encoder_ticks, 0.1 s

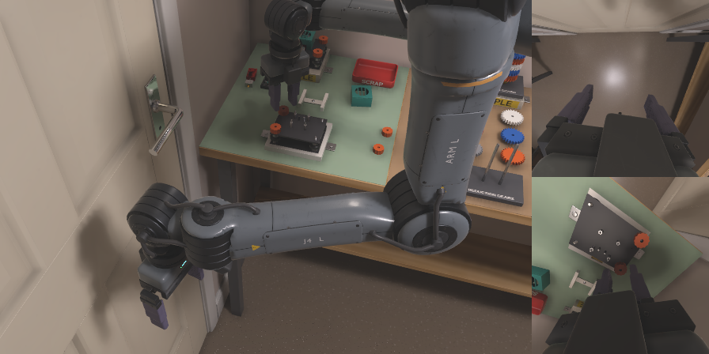R joints 4 -3 -2 88 -69 -93 -73, 402 -146 82, 0 0 -100, 59 81 0, 34. L joints -10 -6 31 101 -27 -90 -4, 330 380 70, 0 0 -100, 0 -100 0, 94. Torso joints 786. Base. Camera -23 729 852, 33 -61 -72, -88 -47 0
2089,2017,2030,3044,1259,991,1217,34,1939,1982,2397,3201,1742,1023,1999,94,786,0,0,2048

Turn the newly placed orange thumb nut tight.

2101,2047,1998,3020,1243,1027,986,34,1938,1982,2395,3200,1743,1024,2000,94,786,0,0,2048
